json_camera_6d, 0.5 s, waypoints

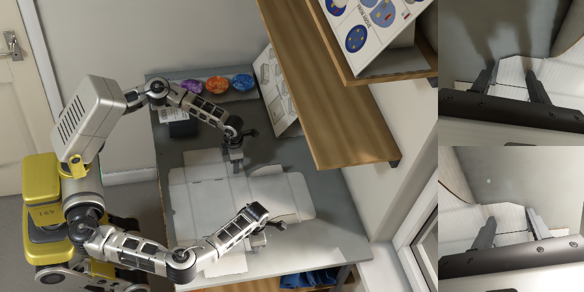R 117 323 1806, 2 55 83, 18 82 -55, 56. L 57 67 2002, 4 65 76, 19 74 -64, 56. Base. Camera 2433, 4 -61 -79
{"right": {"position": [0.117, 0.323, 1.806], "rotation": [0.983, -0.163, 0.087, 0.184, 0.817, -0.547], "gripper": 0.056}, "left": {"position": [0.057, 0.067, 2.002], "rotation": [0.982, -0.166, 0.092, 0.186, 0.742, -0.645], "gripper": 0.056}, "base": [0.000, 0.000, 0.000]}

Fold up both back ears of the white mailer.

{"right": {"position": [0.115, 0.299, 1.804], "rotation": [0.983, -0.164, 0.087, 0.184, 0.817, -0.546], "gripper": 0.056}, "left": {"position": [0.061, 0.071, 1.980], "rotation": [0.982, -0.164, 0.090, 0.183, 0.743, -0.643], "gripper": 0.056}, "base": [0.000, 0.000, 0.000]}
